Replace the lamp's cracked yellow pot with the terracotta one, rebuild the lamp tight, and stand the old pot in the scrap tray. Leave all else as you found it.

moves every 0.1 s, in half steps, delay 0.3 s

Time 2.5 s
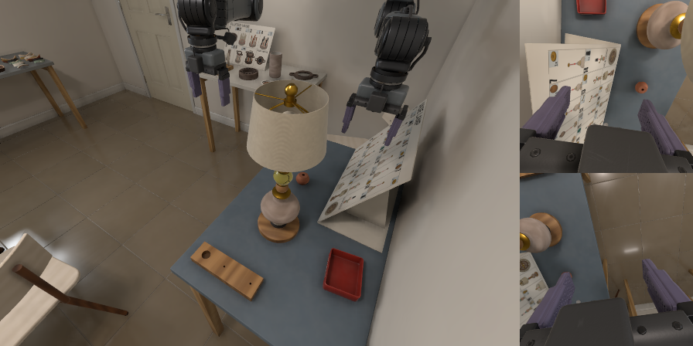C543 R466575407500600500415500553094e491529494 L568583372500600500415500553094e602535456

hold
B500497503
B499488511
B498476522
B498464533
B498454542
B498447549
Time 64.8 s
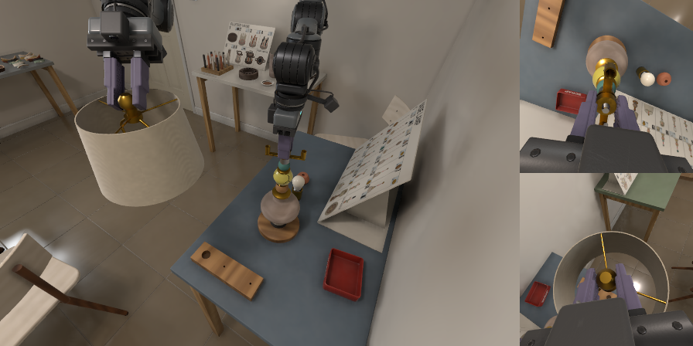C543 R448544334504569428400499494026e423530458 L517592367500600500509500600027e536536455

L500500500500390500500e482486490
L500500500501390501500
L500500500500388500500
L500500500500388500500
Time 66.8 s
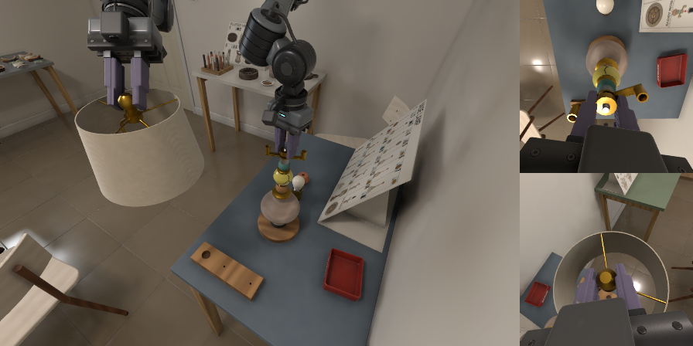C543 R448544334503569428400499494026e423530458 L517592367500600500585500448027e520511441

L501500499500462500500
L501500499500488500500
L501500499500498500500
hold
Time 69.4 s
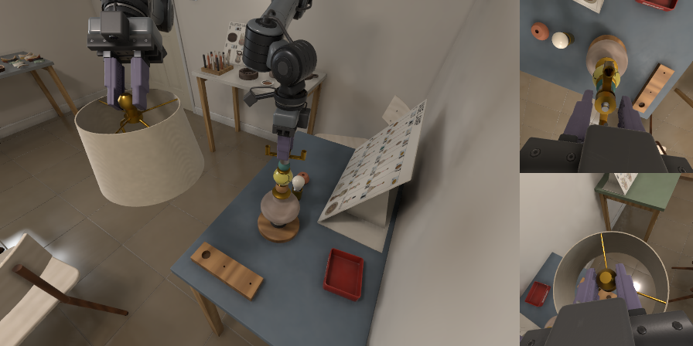C543 R448544334504569428400499494026e423530458 L517592367500600500449500414037e524522447

L500500500500610500500
L500502500500610503500
L501500499500610503500
L501500499500610500500
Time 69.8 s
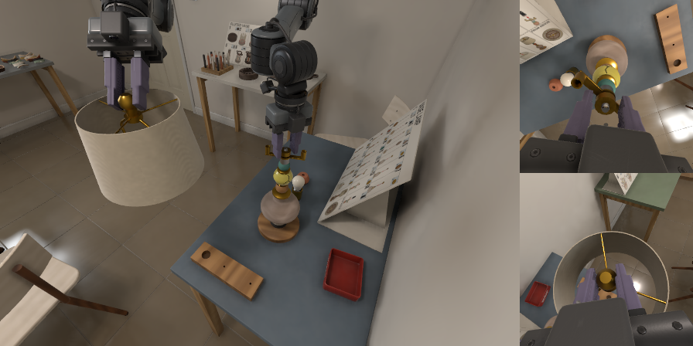C543 R448544334504569428400499494026e423530458 L517592367500600500402501482037e529529451

L500500500500610500500
L500500500499610501500
L501500499499610501500
L500500500500610500500
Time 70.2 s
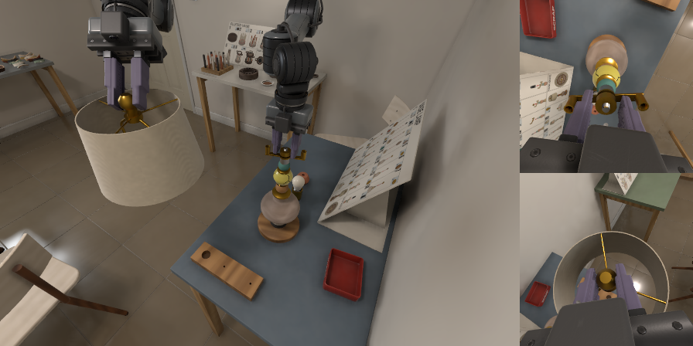C543 R448544334504569428400499494026e423530458 L517592367500600501422500562037e534534454

L497500500500610500500
L499500499500610503500
L501500499500610503500
L501498499500610500500
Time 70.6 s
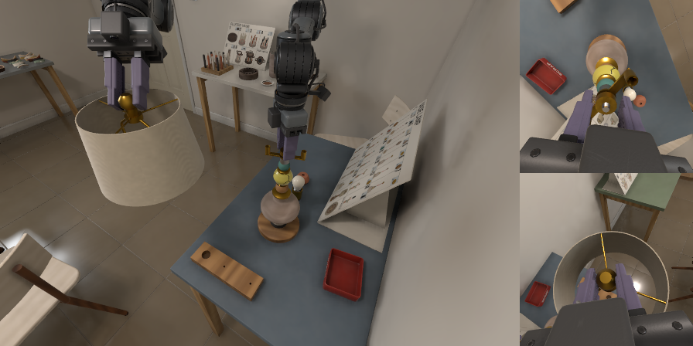C543 R448544334504569428400499494026e423530458 L517592367501600500495500600037e536536455

L500500500500610500500
L499500499500610500500e506492492
L499500499499612501500
L497500500501610501500
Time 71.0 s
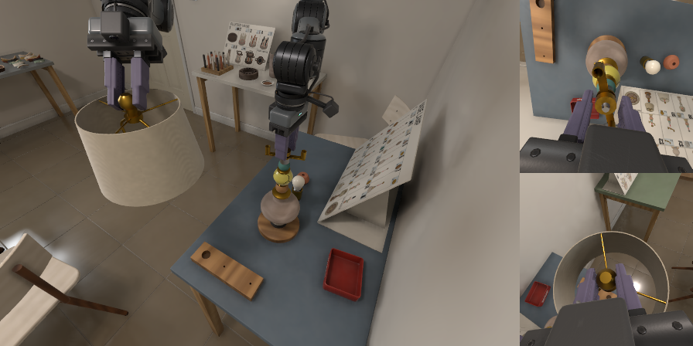C543 R448544334504569428400499494026e423530458 L517592367500600500572499570037e538534453

L500498500500608500500
L501498499499592501500
L501502501501570501500
L500500500501538501500
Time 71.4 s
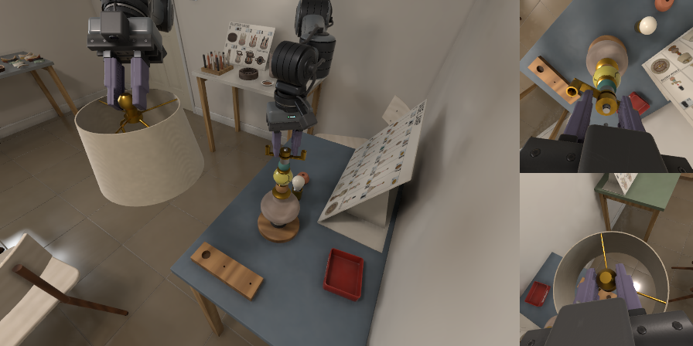C543 R448544334504569428400499494026e423530458 L517592367500600500600500492037e540531450

hold
L500500500500500500500
hold
L500500500500498500475
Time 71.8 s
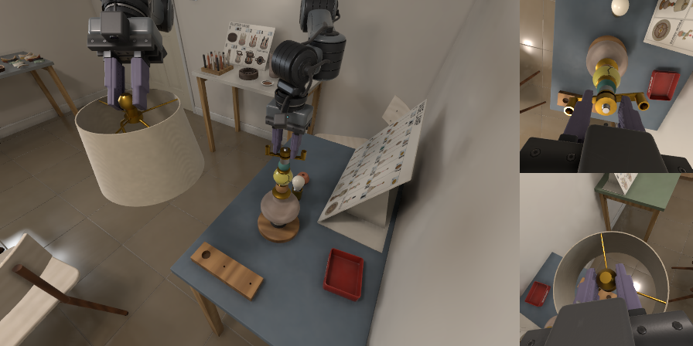C543 R448544334504569428400499494026e423530458 L517592367499600500587501450037e542528447

L500500500
hold
hold
hold
hold
